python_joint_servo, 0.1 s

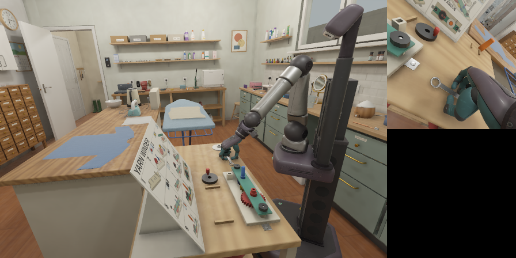R joints -54 6 -8 127 -37 14 49, 355 286 -4, 0 0 -100, 86 52 0, 7, tips 18 31 106, 18 62 108, 6 43 75, -10 40 66, -22 39 60. Torso joints 498. Base. Camera 132 1104 469, 43 -84 -33, -90 -44 -4
arm.servo_j([-0.942, 0.111, -0.141, 2.209, -0.649, 0.238, 0.850])
arm.gripper.move(0.007)
arm.move_thumb(0.018, 0.031, 0.106)
arm.move_index(0.018, 0.062, 0.108)
arm.move_middle(0.006, 0.043, 0.075)
arm.move_ring(-0.010, 0.040, 0.066)
arm.move_little(-0.022, 0.039, 0.060)
torso.move(0.498)
base.move(0.000, 0.000, 0.000)

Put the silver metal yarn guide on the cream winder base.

arm.gripper.move(0.004)
arm.move_thumb(0.018, 0.032, 0.106)
arm.move_index(0.019, 0.057, 0.108)
arm.move_little(-0.021, 0.039, 0.060)
